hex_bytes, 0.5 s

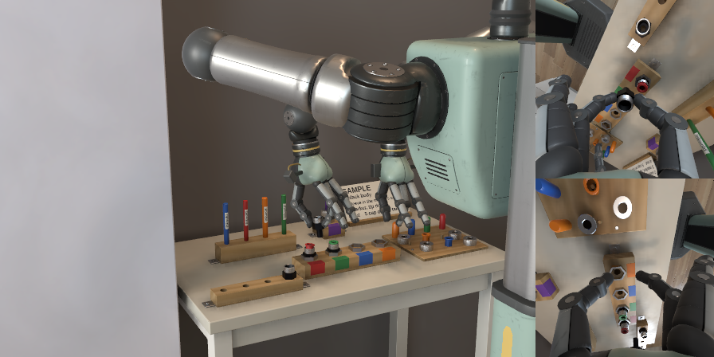R 283 547 1614, 1 100 -9, 41 -9 -91, 32, tips 0 -26 144, 23 98 133, 0 24 146, -23 98 133. L 101 519 1520, 15 98 -12, -79 19 58, 21, tips 0 21 145, 23 -81 144, 0 -17 146, -23 -80 144. Base. Camera 647, 0 27 96, 100 2 0

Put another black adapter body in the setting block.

D998728A080C842804BF98008008008008008008008008008008267E43406BF7AD8DC7FE7DAF36800800800800810808800800800800810808800800800
